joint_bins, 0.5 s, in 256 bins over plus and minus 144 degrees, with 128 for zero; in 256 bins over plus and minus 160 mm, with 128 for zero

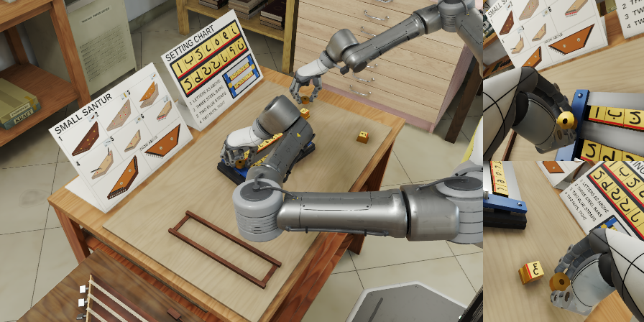R joints 74 71 -90 107 69 -32 29, 684 -276 877, 0 0 -100, 82 57 0, 24, tips 15 30 134, 26 70 136, 6 70 135, -11 44 65. L joints 71 44 -77 110 43 -95 110, 676 130 899, 0 0 -100, -88 -48 0, 23, tips 15 -30 134, 26 -70 135, 7 -70 135, -11 -47 60. Torso joints 676. Base. Camera 116 920 1843, 41 -59 -70, -82 -57 0

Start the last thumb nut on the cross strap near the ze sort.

134 124 130 131 146 124 105 22 128 130 127 128 127 128 128 127 128 128 129 125 128 128 128 128 128 128 128 20 128 129 128 128 128 128 128 128 128 128 128 128 128 128 128 128
